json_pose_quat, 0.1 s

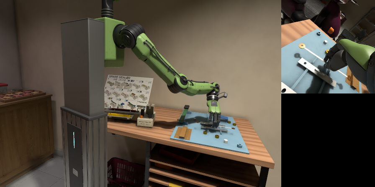R 412 -522 876, 0 -1 -100, -89 -45 0, 2, tips 15 39 125, 24 57 125, 7 55 125, -10 40 63. Base. Camera -612 -773 1235, 77 61 -20, 63 -78 4
{"arm": {"position": [0.412, -0.522, 0.876], "rotation": [0.002, 0.852, -0.524, 0.004], "gripper": 0.002, "thumb": [0.015, 0.039, 0.125], "index": [0.024, 0.057, 0.125], "middle": [0.007, 0.055, 0.125], "ring": [-0.010, 0.040, 0.063]}, "base": [0.000, 0.000, 0.000]}

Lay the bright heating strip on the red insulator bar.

{"arm": {"position": [0.416, -0.512, 0.882], "rotation": [-0.005, 0.886, -0.463, 0.012], "gripper": 0.000, "thumb": [0.015, 0.043, 0.123], "index": [0.023, 0.056, 0.125], "middle": [0.007, 0.054, 0.125], "ring": [-0.010, 0.040, 0.064]}}
